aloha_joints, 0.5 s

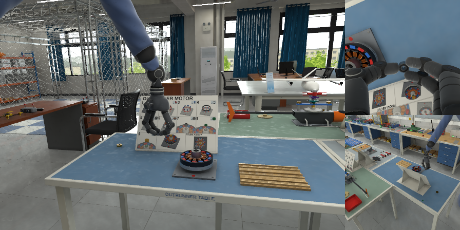R joints 11 134 -78 107 -22 28 56, 158 -936 129, 0 1 -100, 85 53 0, 10, tips 0 -18 159, 15 15 160, -15 15 159. Torso joints 657. Base. Camera -763 -633 441, 90 -36 -23, -38 -92 -4
[0.198, 2.338, -1.366, 1.859, -0.387, 0.486, 0.974, 0.07, 0.000, -0.018, 0.159, 0.015, 0.015, 0.160, -0.015, 0.015, 0.159, 0.657, 0.000, 0.000, 0.000]

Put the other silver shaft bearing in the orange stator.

[0.185, 2.266, -1.566, 1.625, -0.235, 0.626, 0.569, 0.05, 0.000, -0.017, 0.158, 0.015, 0.013, 0.159, -0.015, 0.013, 0.158, 0.656, 0.000, 0.000, 0.000]
